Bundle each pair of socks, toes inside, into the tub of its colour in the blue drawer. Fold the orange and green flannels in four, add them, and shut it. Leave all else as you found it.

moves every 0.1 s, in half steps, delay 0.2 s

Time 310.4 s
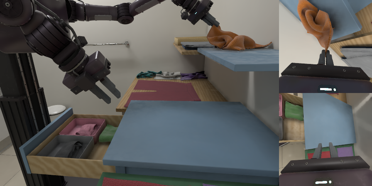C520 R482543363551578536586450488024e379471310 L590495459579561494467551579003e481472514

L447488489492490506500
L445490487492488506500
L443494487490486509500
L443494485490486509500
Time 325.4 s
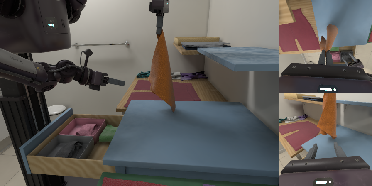C520 R480548423581534548554487417056e418497319 L523501447493599513467510406003e464420483

R506504534512508497500 L507500512496480506500
R504504534512508499500 L507502510496480506500e507512488
R504504532512508499500 L504500508496482506500e503508488
R503502522510506497500 L502498508496486504500e504508492
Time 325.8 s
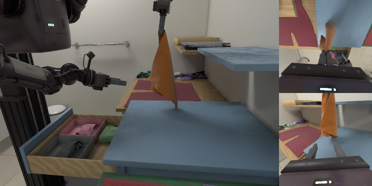C520 R482549430584529546549495413056e422506326 L525501449487599508481506402003e466422481

R501500514 L500500506498492502500
R498500508502500500500 L498500504498496500500
hold
hold
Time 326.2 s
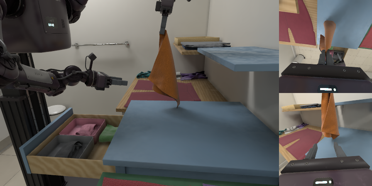C520 R483550434586526544546500411056e424512332 L526501450483598505489503401003e467423480

hold
hold
hold
hold
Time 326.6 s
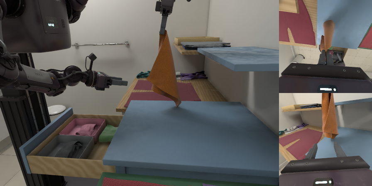C520 R483550434586526544546500411056e424513332 L526501450483598505490503401003e467423481

hold
hold
hold
hold
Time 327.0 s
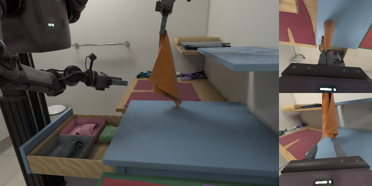C520 R483550434586526544546500411056e424513332 L526501450483598505490503401003e467423481

hold
hold
hold
hold
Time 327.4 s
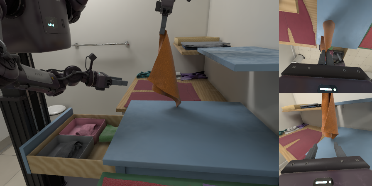C520 R483550434586526544546500411056e424512332 L526501450483598505490503401003e467423481

hold
hold
hold
hold
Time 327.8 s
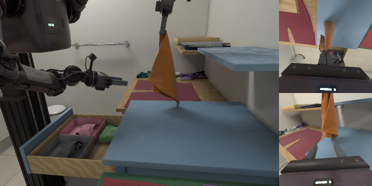C520 R483550434586526544546500411056e424512332 L526501450483598505490503401003e467423481

hold
hold
hold
hold
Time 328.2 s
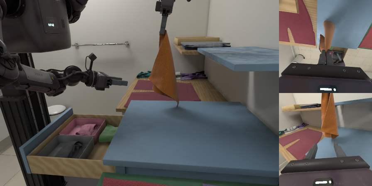C520 R483550434586526544546500411056e424512332 L526501450483598505490503401003e467423481

hold
hold
hold
hold
